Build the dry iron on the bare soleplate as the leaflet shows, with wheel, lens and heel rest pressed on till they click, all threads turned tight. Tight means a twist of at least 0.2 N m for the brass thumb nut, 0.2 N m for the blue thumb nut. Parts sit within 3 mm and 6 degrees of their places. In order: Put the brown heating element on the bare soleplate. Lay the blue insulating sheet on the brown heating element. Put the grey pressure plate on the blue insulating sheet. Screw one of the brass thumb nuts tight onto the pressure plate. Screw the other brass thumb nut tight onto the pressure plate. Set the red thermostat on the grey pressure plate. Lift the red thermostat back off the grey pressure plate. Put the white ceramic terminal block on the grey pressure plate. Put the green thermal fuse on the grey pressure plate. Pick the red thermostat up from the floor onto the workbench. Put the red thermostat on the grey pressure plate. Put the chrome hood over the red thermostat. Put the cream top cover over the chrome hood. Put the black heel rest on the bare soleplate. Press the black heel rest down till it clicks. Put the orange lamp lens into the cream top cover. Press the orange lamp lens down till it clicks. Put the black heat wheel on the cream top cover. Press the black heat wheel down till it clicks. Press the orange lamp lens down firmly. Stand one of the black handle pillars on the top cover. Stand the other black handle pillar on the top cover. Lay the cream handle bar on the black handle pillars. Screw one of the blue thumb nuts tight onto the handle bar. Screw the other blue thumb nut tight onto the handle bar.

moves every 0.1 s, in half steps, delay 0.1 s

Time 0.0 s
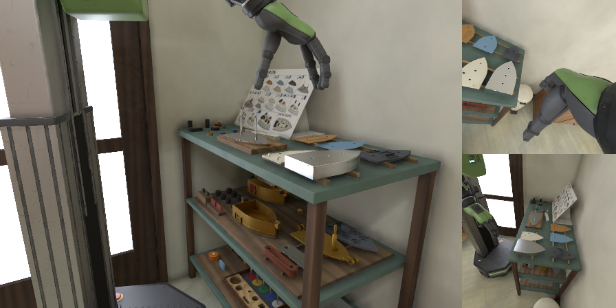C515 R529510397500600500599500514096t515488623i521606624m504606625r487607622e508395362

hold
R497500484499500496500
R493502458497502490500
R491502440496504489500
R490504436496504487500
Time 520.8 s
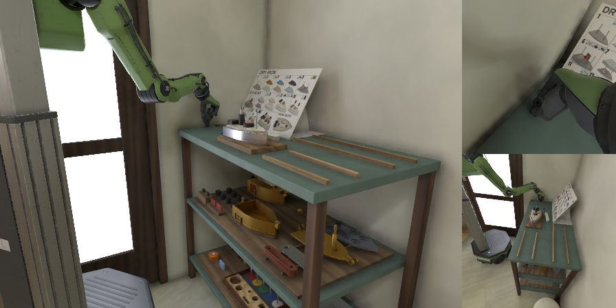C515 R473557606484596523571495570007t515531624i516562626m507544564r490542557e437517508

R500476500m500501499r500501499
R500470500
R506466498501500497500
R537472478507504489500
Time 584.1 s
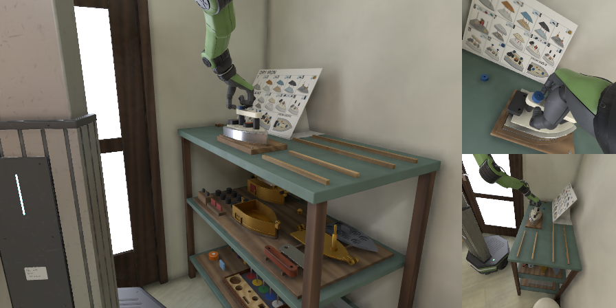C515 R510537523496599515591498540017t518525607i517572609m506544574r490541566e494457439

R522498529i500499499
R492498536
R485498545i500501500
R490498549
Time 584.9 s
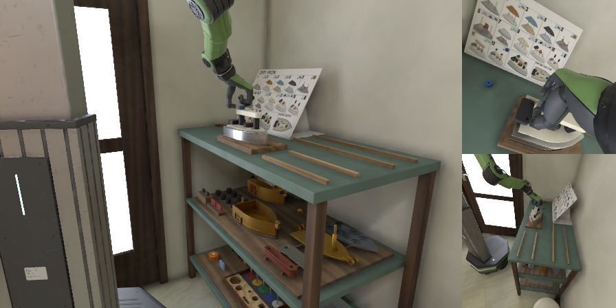C515 R507538531496599515591498541016t518526606i517569607m506544574r490541566e490461443

R511498455
R509502455
R527500479499502498500i500495499
R544496507503500495500i500495499
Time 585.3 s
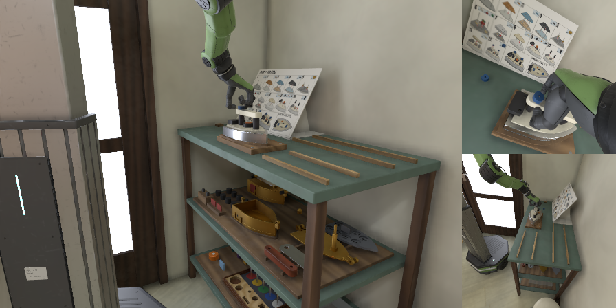C515 R509538523496599515591498541018t517525606i517572608m506544574r490541566e493457439

R524498528i500498500
R492500536i499500500
R485498545i500501500
R488496548t504501500
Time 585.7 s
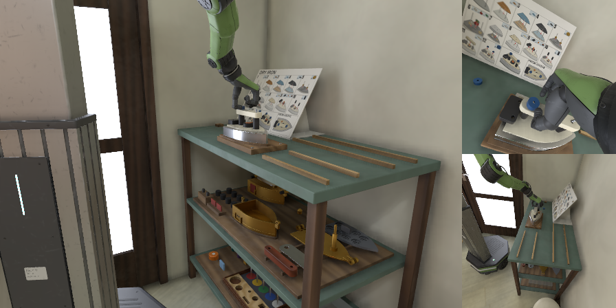C515 R514538526498599515591495540016t512525606i517568608m506544574r490541566e492459443

R471498534501500504500t509501500
R457502511497500505500t510502499
R478504482t504502499
R507500462t499500500
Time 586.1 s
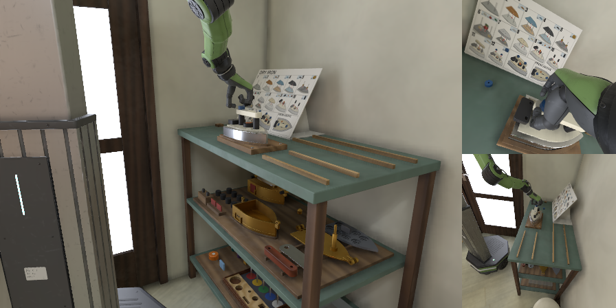C515 R507538531496599515591498541016t519525606i517569608m506544574r490541566e490462443

R512498452t498500500
R510500451
R526500477502502499500i500495499
R545498511505502494500
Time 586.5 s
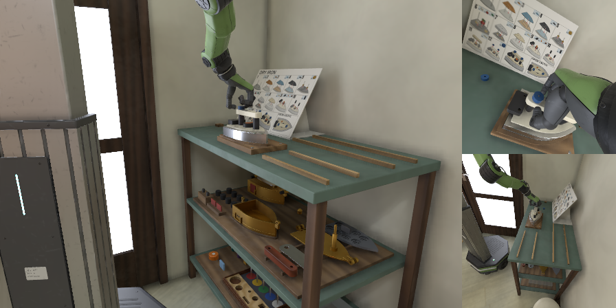C515 R510537522496599515591498541017t517525606i517570608m506544574r490541566e495456439

R524500530
R491500537499500498500i499500500
R482498543i500501500
R488496548
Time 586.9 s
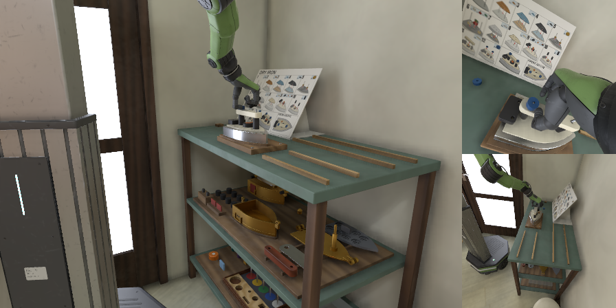C515 R514538526498599515592495540016t511525605i517568608m506544574r490541566e492459443

R469498535501498504500t509500501
R452502515498498507500t512500501
R476504491
R508502466500502500500t501500500
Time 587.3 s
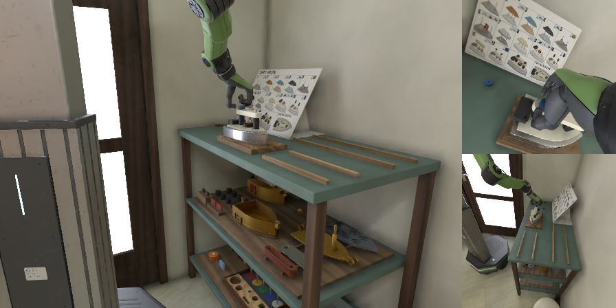C515 R507537531496599515591498541016t519525606i517569608m506544574r490541566e490462443

R516498451500502500500t498500500
R512498450
R526500477501500497500t498500500i500496499
R543498510503500495500i500496499
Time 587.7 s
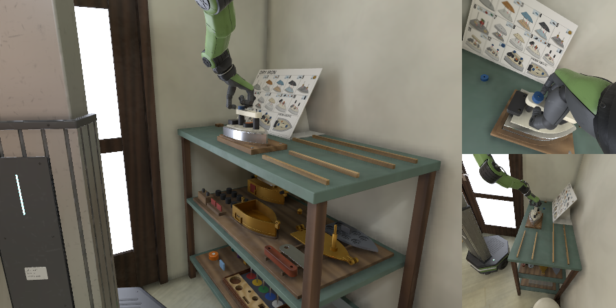C515 R510537523496599515591498540017t518525606i517571608m506544574r490541566e493457439

R522500531i500499500
R491500537
R484498543
R492496547502498499500t505500501
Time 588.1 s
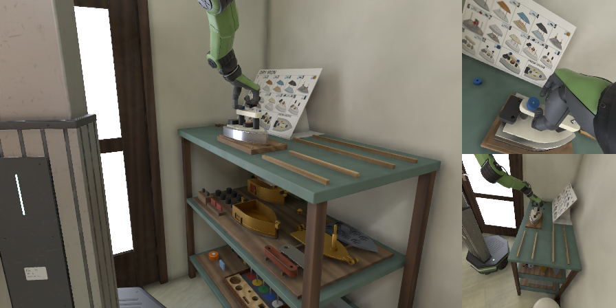C515 R514538526498599515592495540016t511525606i517568608m506544574r490541566e492459443

R489498524503492501500t510500501
R485504498501486502500t512501501
R489506493501482502500t513501500
R496502493500482500500
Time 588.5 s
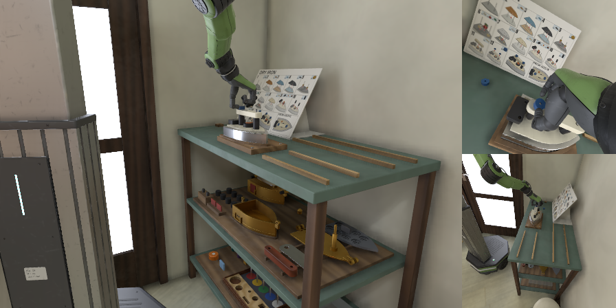C515 R511538528497599516588495547016t518525607i517568608m506544574r490541566e493458441

R499498492t499500500
Rt496500500
R499500498500500500500
hold
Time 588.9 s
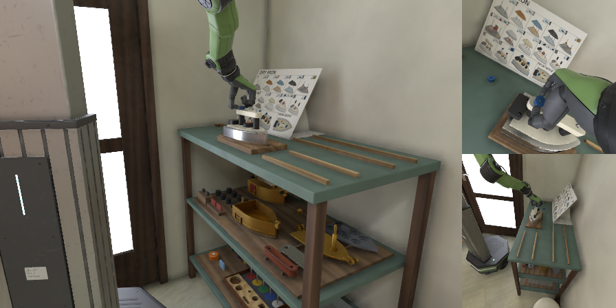C515 R511537527496599516585495552015t519526606i517568608m506544574r490541566e494457441

hold
hold
R499498496
hold
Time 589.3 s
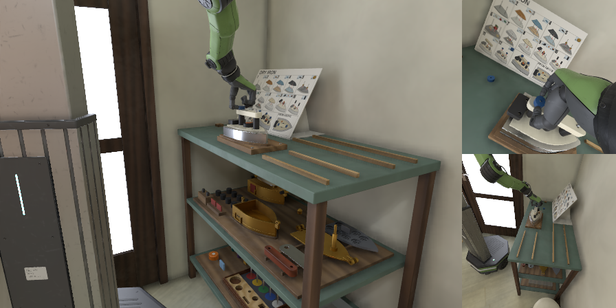C515 R511538527496599516585495552015t518526606i517568608m506544574r490541566e494457440

hold
hold
Rt500505500i501495500
R500500500
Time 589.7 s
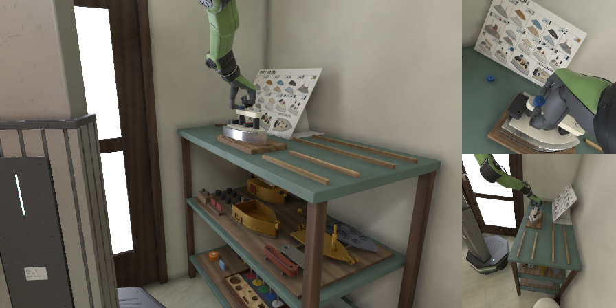C515 R511538527496599516585495552015t518526606i517568608m506544574r490541566e494457440

Ri501495500
Rt500499500i500499500
Rt500507497i501491496m500500498r500500499
Rt501516492i503483490m500500497r500500497
R500500500t503523487i505478485m500500497
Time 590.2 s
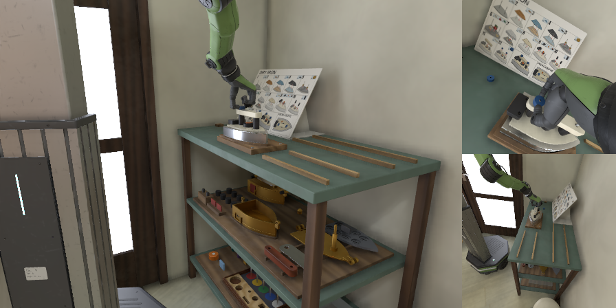C515 R511538527496599516585495552009t518530606i518564608m506544572r490541564e494457440

Rm500500497r500500497
Rt503524487i505476485m500500497r500500497
Rm500500497
R500500500500510500500m500500497r500500497
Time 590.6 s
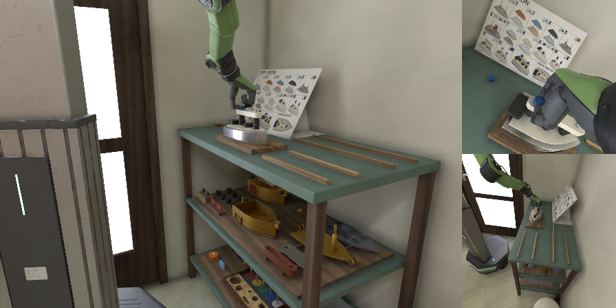C515 R511538527496599516585495553008t518530607i517564608m506544569r490541561e494456440

R500500500499526503500t503524486m500500497r500501497
R500502500497548505500
R499502498498570507500i505476484m500500497r500501498
R499502498498582507500
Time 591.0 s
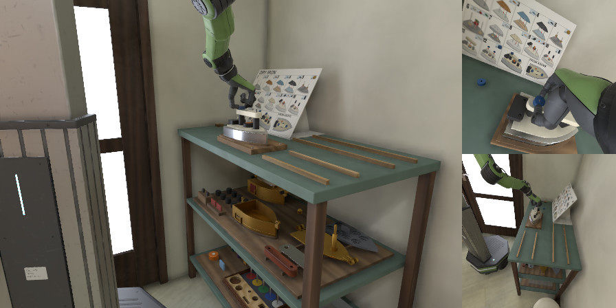C515 R511537527498599516597498523009t517530607i518564608m506544565r490542558e490462444

R499502498498586507500
R499502498499578504500m500501498r500501499
R499502498499562503500
R499502498500540500500
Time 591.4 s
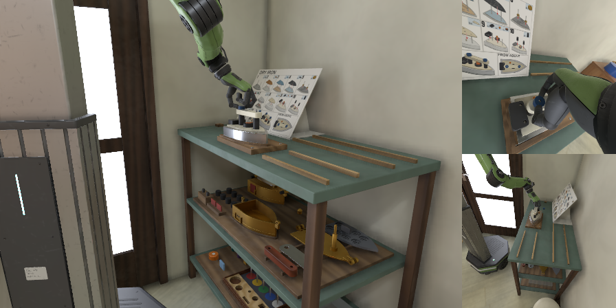C515 R511537527504599515595501470009t515530607i519564608m506545563r490543556e482470455

R499502498500518500500t506523485i504477485
hold
hold
Rt503513494i502488494
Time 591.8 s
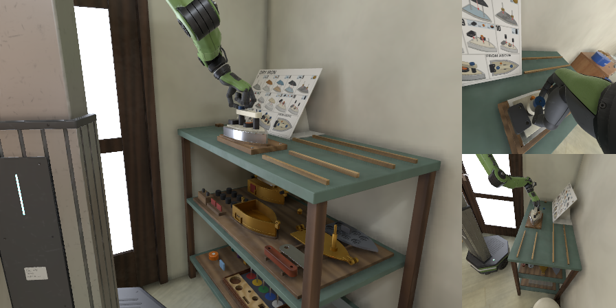C515 R511537527504599515593501463010t515530607i518563608m506545562r490543556e481470457

Rt499500500i501500500
Rt499499500i501502500
Rt498497500i500503500
Rt499496500i500504500
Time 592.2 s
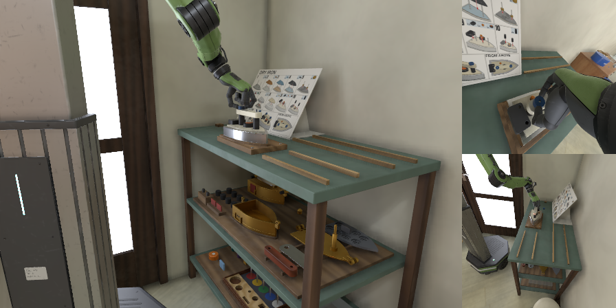C515 R511538527505599515593501463012t515528608i519565608m506545562r490543556e481471457

Rt499496500i500504500
Ri500503500m500500501
R498500501t501500499i499501500m500499505r500498504
Rt502501499m500498507r500499505
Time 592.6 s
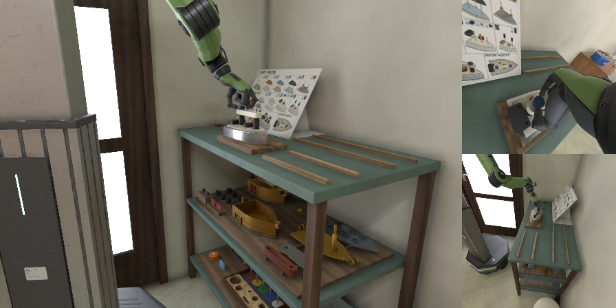C515 R511538526504599515593501462018t514524608i518569608m506545563r490543556e481471457

Rm500498508r500499505
Rt502500499i499500499m500500506r500499506
Rm500501504
Rt501500500m500501503
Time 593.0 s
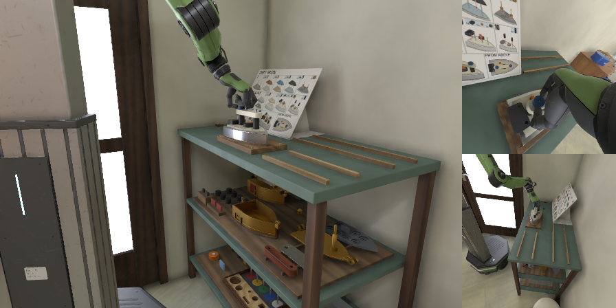C515 R511538526504599515593502462016t517525606i517569608m506543573r490540564e481471457

Rr500500502
Rr500500501
R501500502
hold
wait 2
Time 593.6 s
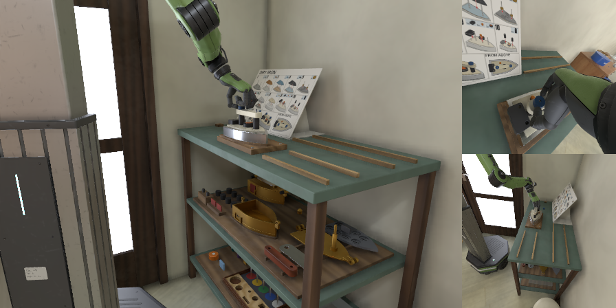C515 R511538527504599515593502463016t517525606i517569607m506544574r490540566e481471457

R501500502500478500500
R502500506499450498500
R505500503501420496500
R503500501502404493500
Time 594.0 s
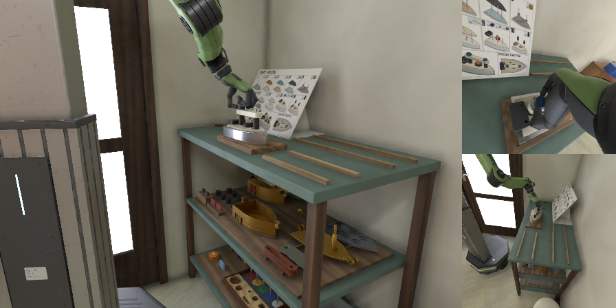C515 R511538528501599515599501486016t517525606i517569607m506544574r490540566e483469454

R499500498502412493500
R498498501502434493500
R498500501501464496500
hold
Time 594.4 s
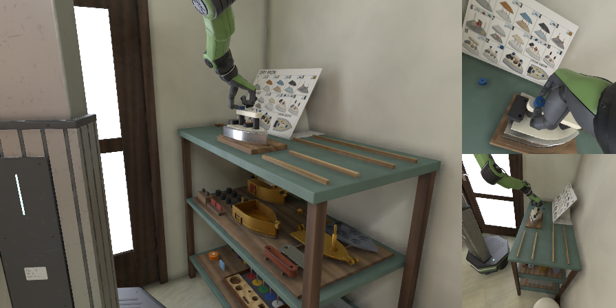C515 R511538528497599515590496543016t517525606i517569607m506544574r490540566e492459442

R500500500
hold
hold
hold
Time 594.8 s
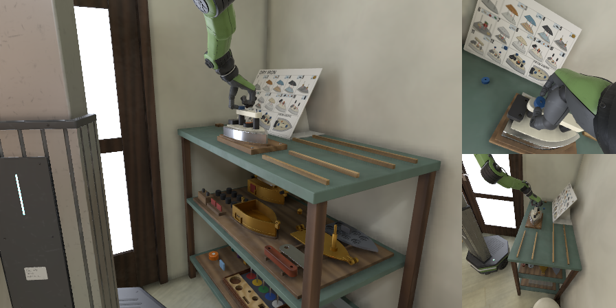C515 R511538528497599516590496544016t517525606i517569607m506544574r490540566e492459442

Rt500505500i500495500
R499500498
Ri501495500
R500500500500504500500t500498500i501495500
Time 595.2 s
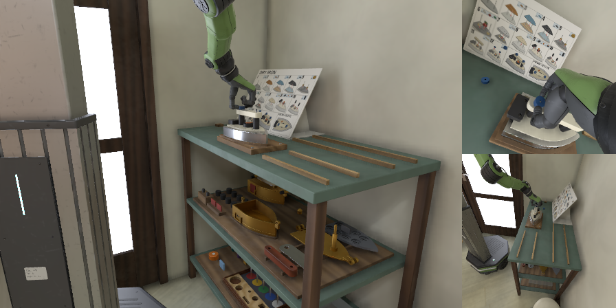C515 R511538527497599515590496544011t517528607i518565608m506544574r490540566e492459442

R500500500501520502500t500504498i501495498m500500499r500500499
R500500500499542504500t501513494i502488494m500500497r500500497
R499500498498568507500t502518491i503485491
R497500499498586507500t503519491i503484491m500500497r500500497
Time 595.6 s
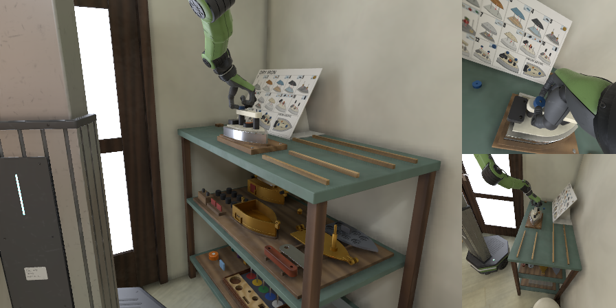C515 R511538527499599516599499515010t514528607i519563608m506544572r490540564e488464446

R497500499499578504500t506521489i503482488m500500497r500500497
R497500499501556502500t507522488i501480486m500500497
R500500500500530500500t509522488i501479486m500500497r500500497
Rt510525486i504477485m500500497r500501497
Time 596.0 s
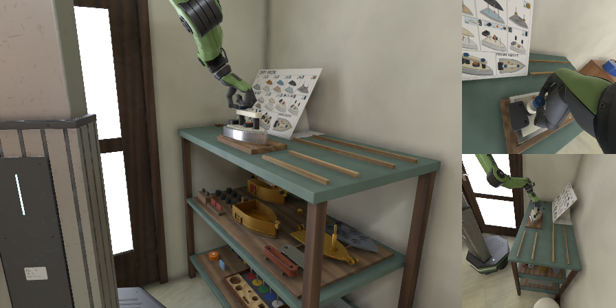C515 R511538527503599515596501473008t511530606i519563608m506544568r490541560e482470454

R500500500500502500500m500500497
Rm500500497r500501497
Rt508519490i502481489r500500499
Rt503507497i500493497m500500501
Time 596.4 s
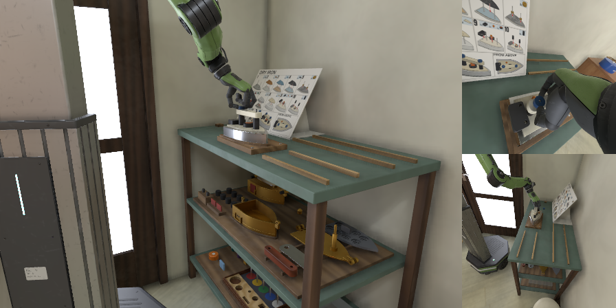C515 R511538527503599515596501473008t512530607i519563608m506544565r490542557e482470454

Rt500499500i500501500r500500502
Rt499497500i499502500
Rt500496501i500504500r500500501
Rt500496501i500504500
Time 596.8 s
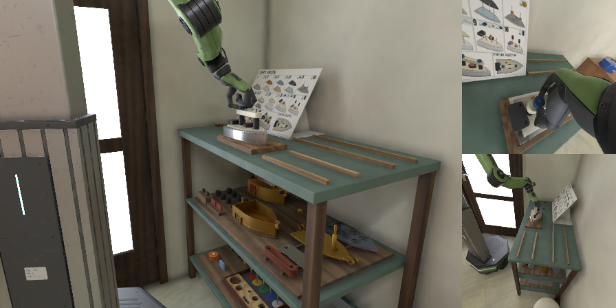C515 R511538527503599515596501473012t511528607i519565608m506544566r490542559e482470455

Rt500497500
Rt501499499i499502500m500500502r500499502
Rt504500499m500500505r500499504
Rt504500499i498501499m500500506r500499505
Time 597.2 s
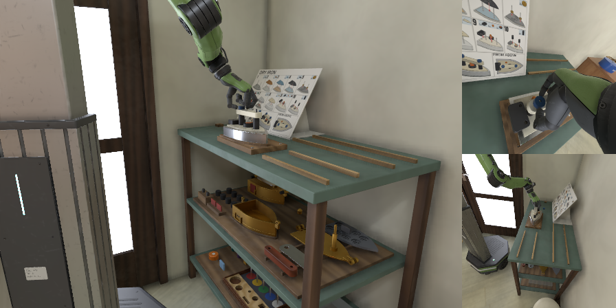C515 R511538527503599515596501472016t512525607i518568608m506544568r490541561e482470455

Rt504500500m500500505r500500505
Rm500500503
Rt502500500r500500502
Rt501499500i500501500m500500501
R500496500
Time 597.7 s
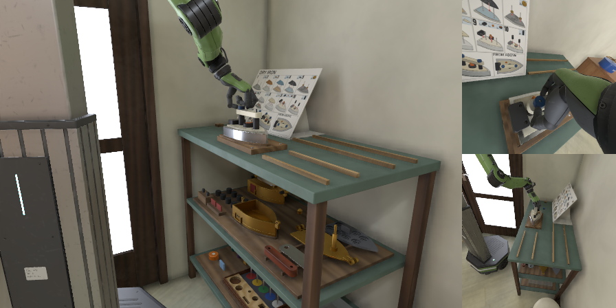C515 R511538527503599515596502472016t517525606i517569607m506544574r490540566e482470455

R500492500
R500488500499500498500
R498484501
R489476499499502498500
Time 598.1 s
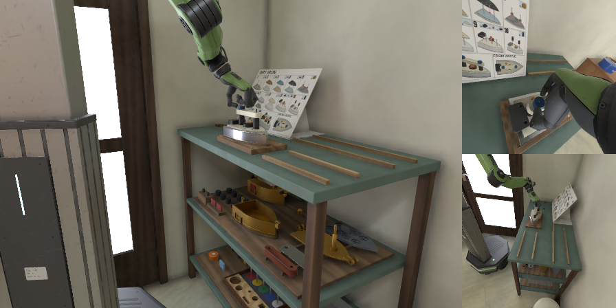C515 R511536527504599515596501472017t517524606i517570607m506544574r490540566e483469455

R479474500
R484482501500500500500
hold
hold
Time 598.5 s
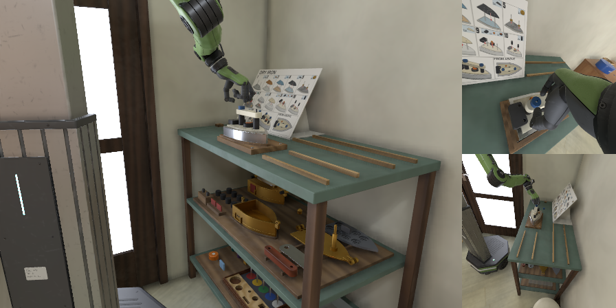C515 R508532527504599515596500472018t517524607i517570607m506544574r490540566e483469454

hold
hold
R498500532501480502500t500498500i500502500
R495498564499462504500
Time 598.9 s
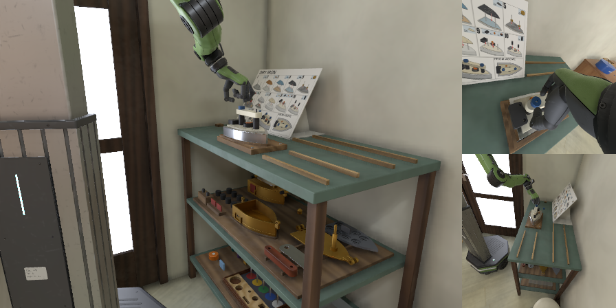C515 R508532527504599515596500472018t517524607i517570607m506544574r490540566e483469454

R493502578499454504500
R491508578501452502500
R491512576503452501500
R491512576502452499500
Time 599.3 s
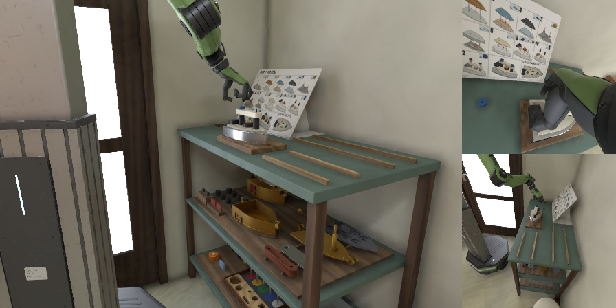C515 R507533544496599515600503508020t517522607i517572607m506544574r490540566e481471462

R488514575503454497500
R486516576503454495500
R485520572505456494500
R486518567506460492500
